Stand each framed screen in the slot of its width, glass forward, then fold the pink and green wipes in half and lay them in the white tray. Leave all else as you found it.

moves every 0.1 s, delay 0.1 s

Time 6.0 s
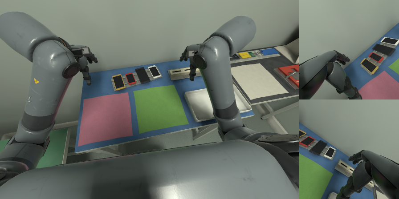C559 R540588342500600500486500599096t517487622i529606624m506607625r482607621e580609276 L441580332500600500512500401096t517513622i529394623m506393625r482393621e400598263

hold
B500500496
B500500486
B500500471
R502500500 B500500457
L502500501 B500500446
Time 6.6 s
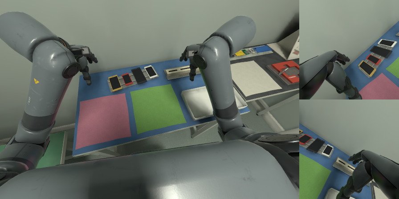C559 R541588342500600500486501599096t517487622i529606624m506607625r482607621e580609277 L441581332501600500512500401096t517513622i529394623m506393625r482393621e400598261

Re496502499 B500500437
R501500499 L501499500 B500500431
B500500427
B500500426
L501500500 B500500427
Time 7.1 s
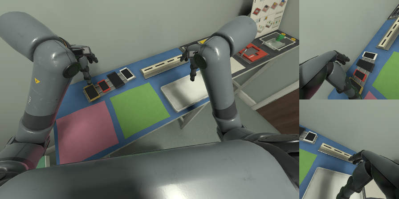C559 R541588341500600499487501599096t517487622i529606623m506607625r482607621e578610278 L441581332501600500512500401096t517513622i529394623m506393625r482393621e399598260

B500500432
B500500439
B500500449
R499500500 L499500499 B500500460
B500500474
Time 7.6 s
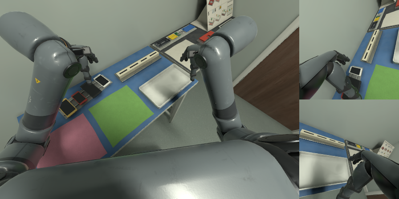C559 R541588341500600500486500599096t517487622i529606624m506607625r482607621e578610277 L441581332500600500512500401096t517513622i529394623m506393625r482393621e399598262

R498500500 B500500488
Re504498502 L498500499
hold
hold
hold
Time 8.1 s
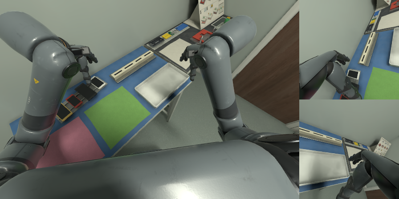C559 R541588341500600499486501599096t517487622i529606624m506607625r482607621e581609276 L441580332500600500512500401096t517513622i529394623m506393625r482393621e400598263

hold
Lm500503500
Lm500519498r501513502
Lm500547484r504545493
Li500501500m500556461r505561469
Lm500541455r503549451
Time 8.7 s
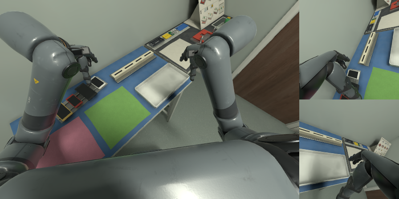C559 R541588341500600499486501599096t517487622i529606623m506607625r482607621e581609276 L441580332500600500512500401085t517513622i529394623m506427617r485423620e400598263

Lm500517467r501523454
hold
Lm500501495r500501491
R501500500 Lt500499500i500503501r500500497
R505500509500496500500 L491506497499503498500t500494502i499512502
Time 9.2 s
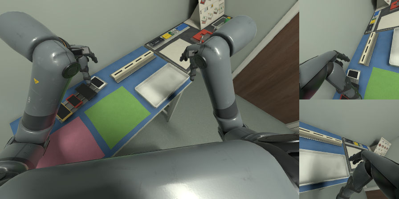C559 R541588341500600499486501599096t517487622i529606623m506607625r482607621e581609276 L441580332500600500512500401071t517513622i529395624m506456575r487460568e400598263

R510499522500490500500 L477514492499507496500t500488502i498516502r500500499
R514499531500486500500 L463521488498510493500t500486501i499513500
R516499535501484500500e510488513 L454526485497512491500t500489500i499508500
R517499537501483500500e519482513 L451530484497514491500t500492499i500503499e499510448
R518498537501483501500e517481515 L451530484498514491500t500495500i500506500e497504455
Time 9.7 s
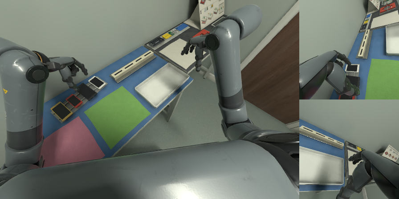C559 R547588356501600499464501593096t517487622i529606623m506607625r482607621e583606280 L425590326512599495495496400046t517497624i527413625m506456575r487460567e399604246

R518499537501483501500 L450529483497514490500t500499500i500500499
R517499538501483500500 L450530483497514490500t500499500i500499500e494496474
R517499538501483500500 L450530485497514491500i500498500e488489480
R518499537501484500500 L451529485497514491500e486487488
R518499537501484501500 L455530485497513491500e483483491
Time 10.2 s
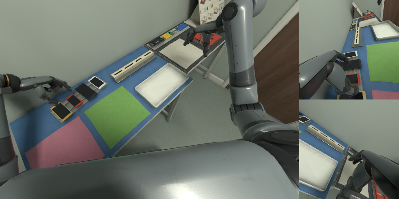C559 R556588376500600499436501577096t517487622i529606623m506607625r482607621e588595291 L398607317527595485467495406042t517494623i527414625m506456575r487460567e396604227

R518499537501483500500 L459530486498512492500e485485498
R517500537501483500500 L472529490498508495500
R517500538501484500500 L488528496
R516500535501485500500 L498519499500501500500
R515499530501487500500 L500507500
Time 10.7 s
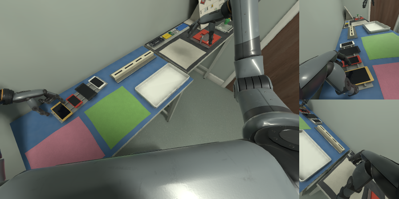C559 R566588397500600499415500552096t517487622i529606623m506607625r482607621e586578306 L383622312535591478453496412042t517494623i527414625m506456575r487460567e391599226

R510499518501491500500
R503499507 L500500500
R500500501501500499500
hold
hold
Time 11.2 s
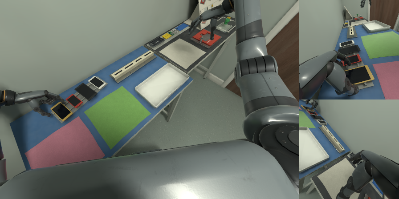C559 R569588404500600500410500543096t517487622i529606623m506607625r482607621e582565314 L383623312534591478453496412042t517494623i527414625m506456575r487460567e392599226

hold
L501505501
L501510502
L501512502500501501500
L501510501
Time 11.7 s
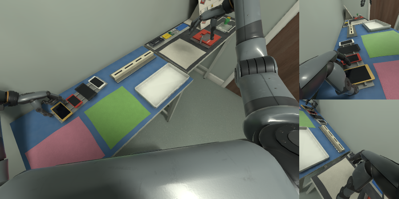C559 R569588404500600500410500543096t517487622i529606623m506607625r482607621e582566313 L383626313534591478453496412042t517494623i527414625m506456575r487460567e392600226

L500509500
L500509499
L500506500
L500502500
R500500500
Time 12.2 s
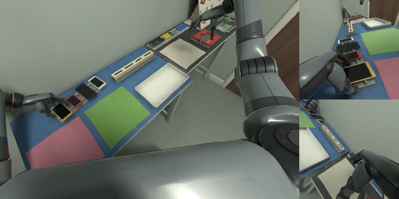C559 R569588404500600500410500543096t517487622i529606623m506607625r482607621e582566314 L383630313533592478452496412042t517494623i527414625m506456575r487460567e393600226

hold
Lt500498500i500504500
L500500500t500496500i500506500
L500499500
Lt499496500i499506500
Li500505500
Lt500497500i500505500
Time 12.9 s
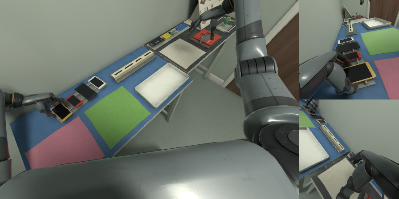C559 R569588404500600500410500543096t517487622i529606623m506607625r482607621e582566313 L384630313533592478452496412036t517490623i527419625m506456575r487460567e393600226

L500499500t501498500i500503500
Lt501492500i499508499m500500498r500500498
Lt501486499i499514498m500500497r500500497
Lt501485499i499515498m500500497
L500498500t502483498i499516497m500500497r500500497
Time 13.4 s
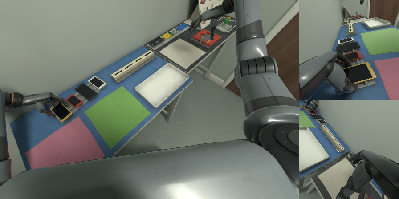C559 R569588404500600500410500543096t517487622i529606623m506607625r482607621e582566313 L384629313533592477452496412033t516489624i526422625m506456573r487460565e393600226

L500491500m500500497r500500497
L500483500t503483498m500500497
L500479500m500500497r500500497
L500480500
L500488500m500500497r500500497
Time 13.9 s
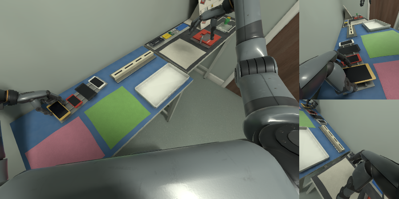C559 R569588404500600500410500543096t517487622i529606623m506607625r482607621e582566313 L384623313533592477452496412032t516488623i526422625m506456569r487460561e392599226

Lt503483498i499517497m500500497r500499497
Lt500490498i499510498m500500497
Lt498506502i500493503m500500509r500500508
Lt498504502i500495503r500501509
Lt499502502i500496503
